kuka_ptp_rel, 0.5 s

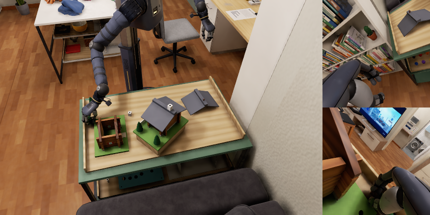R joints -45 15 49 92 -5 -59 90, -1 -688 41, -1 -17 -99, -45 -88 15, 11, tips 15 34 124, 23 60 125, 6 60 125, -10 41 59, -21 40 53. L joints 52 73 -79 130 42 -47 39, 419 220 217, 0 0 -100, -86 51 0, 24, tips 15 -27 124, 24 -66 125, 6 -66 125, -10 -40 66, -21 -39 60. Torso joints 794. Base. Camera 761 -1305 1144, -28 61 -74, 91 42 -1

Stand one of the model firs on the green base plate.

R: PTP_REL {A1 -1.10, A2 -0.09, A3 0.96, A4 2.42, A5 1.20, A6 -1.61, A7 -0.87}
R: GRIP(0.0)
R: SET_thumb({thumb_x -0.1, thumb_y -1.4, thumb_z 0.3})
R: SET_ring({ring_x 0.3, ring_y 1.0, ring_z 1.2})
R: SET_little({little_x -0.5, little_y 0.3, little_z 0.5})
L: PTP_REL {A1 -0.01, A2 0.03, A3 -0.02, A4 -0.11, A5 0.09, A6 0.13, A7 -0.11}
L: GRIP(24.0)
